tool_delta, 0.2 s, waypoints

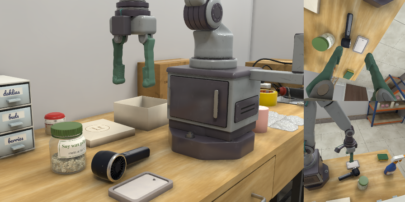R -38 90 654, 0 100 -1, 81 0 -58, 62. Camera 304, 0 21 98, 100 0 0

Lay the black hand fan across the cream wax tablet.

R519475534500500497500
